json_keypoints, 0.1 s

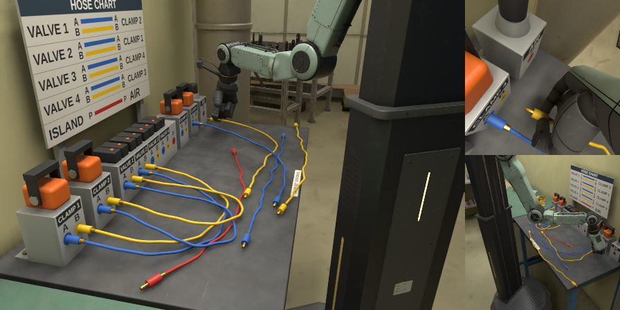R 565 245 47, -29 34 -89, 80 -43 -42, 0, tips 22 43 127, 24 69 130, 8 55 76, -14 52 67. Base. Camera -693 542 462, 89 -25 -39, -28 -96 0
{"arm": {"points": [599.3, 203.6, 153.8, 557.0, 249.3, 50.7, 573.0, 240.7, 42.3], "thumb": [21.8, 42.6, 127.1], "index": [24.4, 68.5, 130.4], "middle": [7.9, 54.5, 75.7], "ring": [-13.6, 52.3, 66.8]}, "base": [0.0, 0.0, 0.000]}

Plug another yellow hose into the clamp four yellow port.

{"arm": {"points": [605.6, 218.1, 149.6, 563.3, 264.1, 46.6, 579.4, 255.8, 38.2], "thumb": [26.8, 64.1, 116.0], "index": [29.5, 47.3, 116.9], "middle": [8.0, 53.7, 75.4], "ring": [-13.6, 52.4, 66.8]}}
